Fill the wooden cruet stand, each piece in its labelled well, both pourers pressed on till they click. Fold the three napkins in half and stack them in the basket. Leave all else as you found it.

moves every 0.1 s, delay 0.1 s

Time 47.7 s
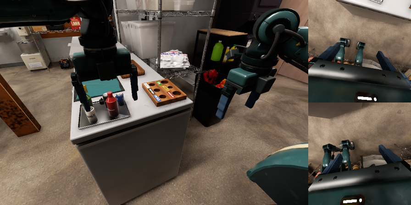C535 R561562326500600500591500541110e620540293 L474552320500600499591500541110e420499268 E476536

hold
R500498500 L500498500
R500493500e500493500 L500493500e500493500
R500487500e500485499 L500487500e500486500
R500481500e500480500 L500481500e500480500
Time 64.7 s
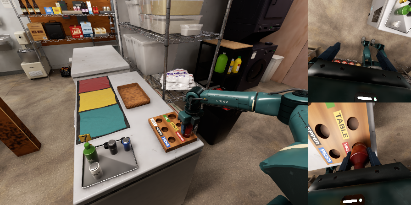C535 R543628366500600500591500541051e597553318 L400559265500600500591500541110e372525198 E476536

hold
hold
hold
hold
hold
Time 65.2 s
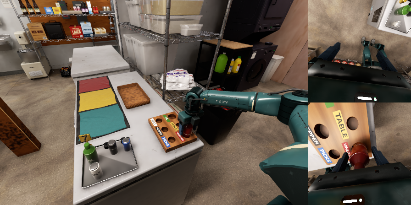C535 R542628366500600500591500541070e597553318 L400558265500600500591500541110e372525198 E476536

R500490500
R500479500
R500467500
R499460500
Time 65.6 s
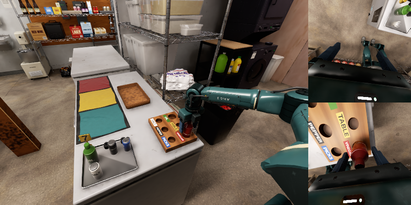C535 R542620366500600501591500541070e599551317 L400558265500600500591500541110e372525198 E476536

R496457499
R492459498499500500500
R480468494
R468478491
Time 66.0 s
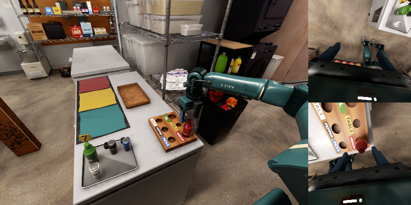C535 R538604365500600500591500541070e598547318 L400558265500600500591500541110e372525198 E476536

R460490488
R458497488
R458500487
R458500487e474498514
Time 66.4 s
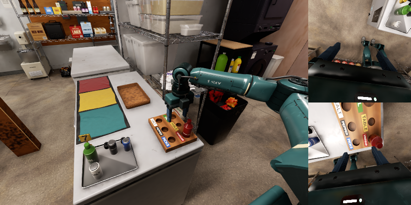C535 R522601360500600500591500541070e588547324 L400558265500600500591500541110e372525198 E476536

R457500487e471498514
R458500488
R457501487
R457500487
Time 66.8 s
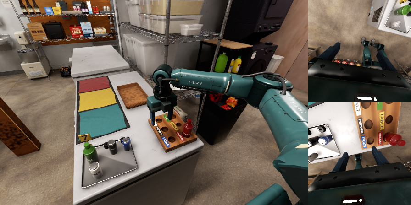C535 R504601354500600500591500541070e575547330 L400558265500600500591500541110e372525198 E476536

R458500487
R458500487
R458500487
R458500487
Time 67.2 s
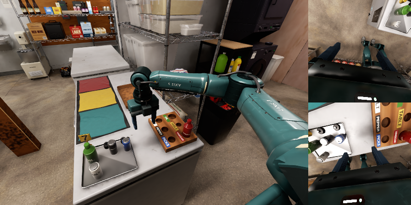C535 R486601348500600500591500541070e560548333 L400558265500600500591500541110e372525198 E476536

R457500487
R458500488
R458500488
R458500487
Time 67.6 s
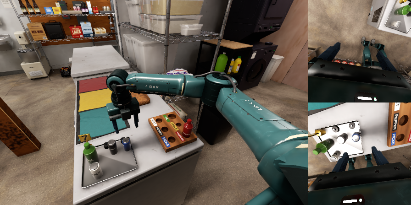C535 R468601343500600500591500541070e543548333 L400558265500600500591500541110e372525198 E476536

R458500487
R458500487
R457500487
R458501487
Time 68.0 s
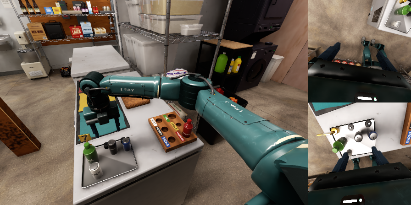C535 R450601337501600500591500541070e525548329 L400558265500600500591500541110e372525198 E476536

R458503487
R462507488
R473516492
R484525496
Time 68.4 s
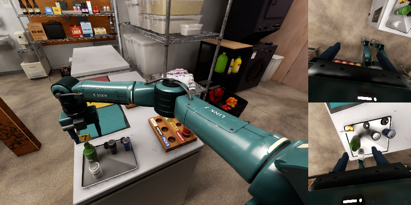C535 R435604332501600499591500541070e509548321 L400558265500600500591500541110e372525198 E476536

R494524499
R499518500
R501510500
R500503500
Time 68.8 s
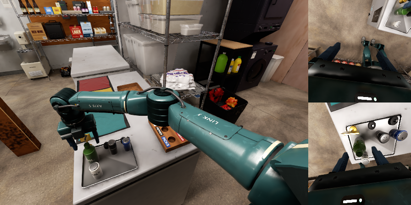C535 R433612331500600500591500541070e508552319 L400558265500600500591500541110e372525198 E476536

hold
hold
R500508500
R500517500
R501523500
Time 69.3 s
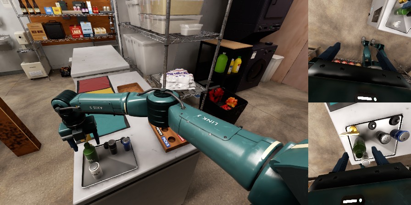C535 R433615331500600500591500541070e507554318 L400558265500600500591500541110e372525198 E476536

R500522500
R500521500501501500500
R500521499
R501518500
